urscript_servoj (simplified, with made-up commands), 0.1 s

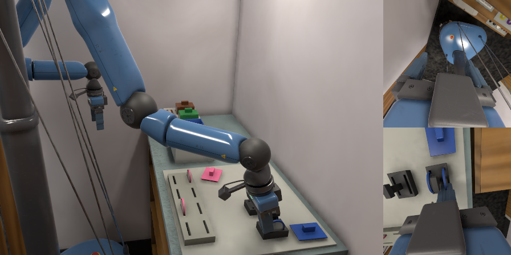R joints 53 21 67 10 -77 -40, 427 -612 46, 25 -6 -97, -24 -97 -1, 3. L joints -4 -45 130 0 -85 4, 165 210 64, 0 0 -100, 0 -100 0, 94. Torso joints 830. Base. Camera -62 -1143 617, 41 82 -40, 90 -44 2
right: servoj([0.9227, 0.3683, 1.1713, 0.1719, -1.3428, -0.7042])
right: rq_move(246)
left: servoj([-0.0719, -0.7802, 2.2696, 0.0001, -1.4878, 0.0733])
left: rq_move(0)
set_torso([0.830])
set_base([0.000, 0.000, 0.0000])

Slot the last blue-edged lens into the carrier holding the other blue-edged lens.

right: servoj([0.9225, 0.3687, 1.1701, 0.1716, -1.3424, -0.7040])
right: rq_move(219)
